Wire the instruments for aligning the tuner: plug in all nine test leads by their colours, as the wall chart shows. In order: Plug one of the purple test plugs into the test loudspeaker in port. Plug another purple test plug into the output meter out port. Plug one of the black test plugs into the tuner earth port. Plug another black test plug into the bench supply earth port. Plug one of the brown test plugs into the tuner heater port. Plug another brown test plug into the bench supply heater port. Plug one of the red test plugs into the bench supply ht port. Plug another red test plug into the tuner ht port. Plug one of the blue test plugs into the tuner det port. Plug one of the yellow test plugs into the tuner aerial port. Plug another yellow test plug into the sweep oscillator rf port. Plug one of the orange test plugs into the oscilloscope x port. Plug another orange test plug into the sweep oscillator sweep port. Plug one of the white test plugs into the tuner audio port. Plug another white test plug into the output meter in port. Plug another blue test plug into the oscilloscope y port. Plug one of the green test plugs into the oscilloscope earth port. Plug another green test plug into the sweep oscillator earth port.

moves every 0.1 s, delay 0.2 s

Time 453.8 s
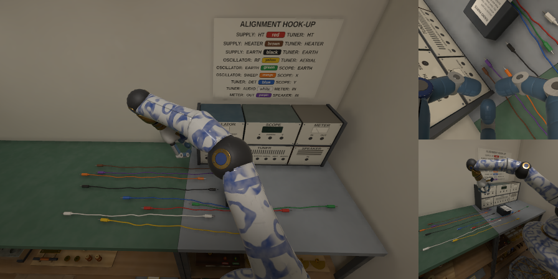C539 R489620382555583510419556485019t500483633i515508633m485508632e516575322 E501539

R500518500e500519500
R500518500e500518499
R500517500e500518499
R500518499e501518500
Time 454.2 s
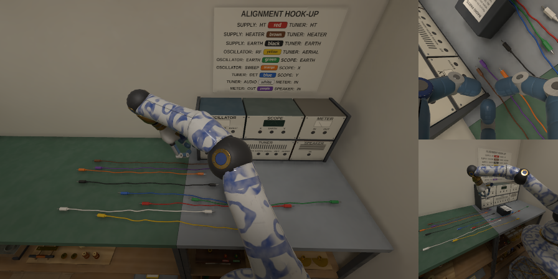C539 R489620382555583510419556485019t500483633i515508633m485508632e516575322 E501539

R500518499e501518500
R501518500e500519500
R500517500e500520499
R500515500e499520499
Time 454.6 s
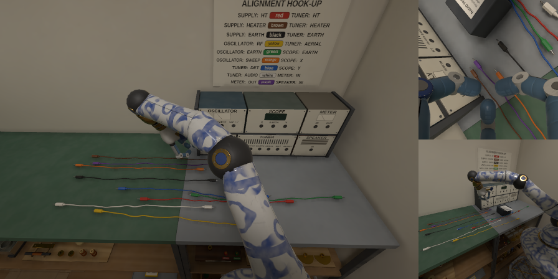C539 R489620381555583510419556485019t500483633i515508633m485508632e516575322 E501539

R500510500e498515499
Re499507499
hold
hold
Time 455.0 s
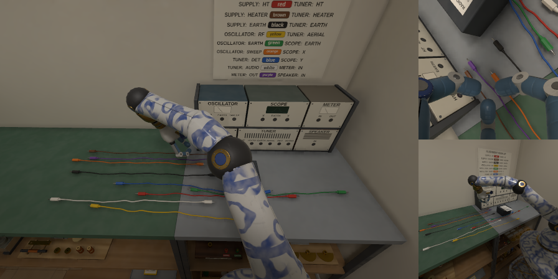C539 R489618381555583510419556485019t500483633i515508633m485508632e515574322 E501539

hold
hold
R500494486e505485490
R499487469e509469478
R499481454e513462470
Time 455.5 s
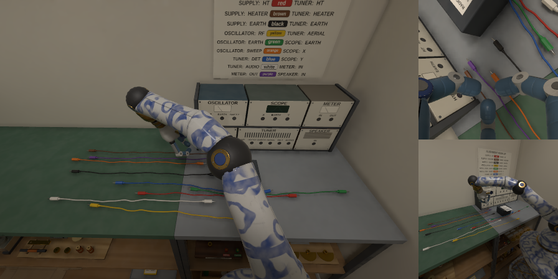C539 R489618381555583510419556485019t500483633i515508633m485508632e516571320 E501539

R499482453e514467471
R500499486
R500519527
R500532550
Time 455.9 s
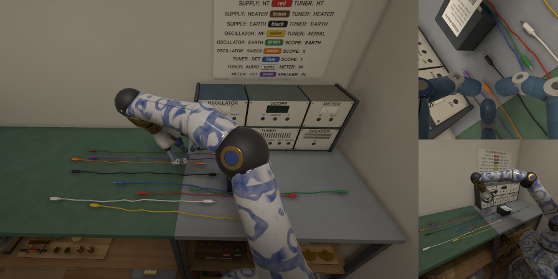C539 R488611364555583512419556485019t500483633i515508633m485508632e520560311 E501539

R501534552
R501538547
R500543541
R500547533
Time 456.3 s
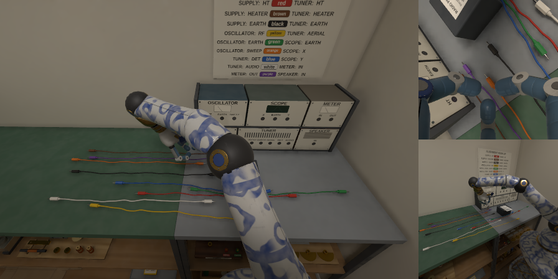C539 R489625384555583509419556485019t500483633i515508633m485508632e512577323 E501539

R500548525501499501500
R500541518
R500530512501499500500
R500516506
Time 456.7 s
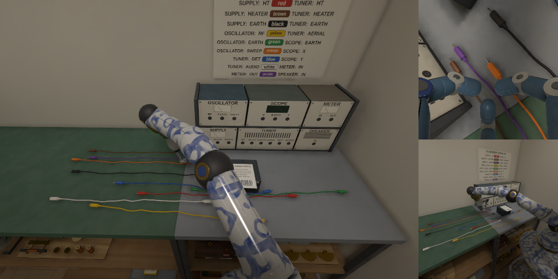C539 R489645396555583509418555484019t500483633i515508633m485508632e507593328 E501539

R500505502
hold
hold
R504504498500502500500
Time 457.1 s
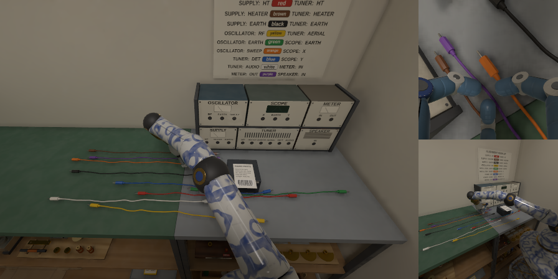C539 R489651399555583510419556484019t500483633i515508633m485508632e506596329 E501539

R508508496500503501500
R509509496500503501500
R507509496
R503509498500501500500
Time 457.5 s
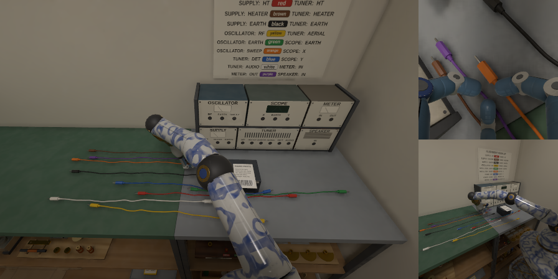C539 R492653397555583509418555487019t500483633i515508633m485508632e510594330 E501539

R501508500
R501505500
hold
Rt500505500i496499500m504500501
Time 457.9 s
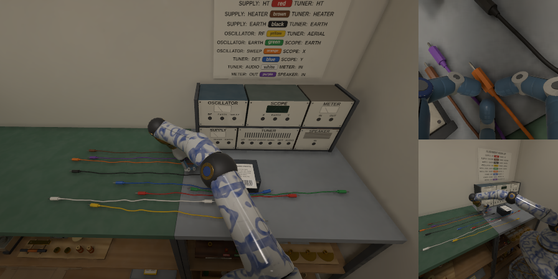C539 R492656397554583509417555488018t500483633i515508632m485507632e511593331 E501539

hold
Rt500505500i496498500m504499501
Rt500499500i496498500m505499500
Ri499500500m505498500
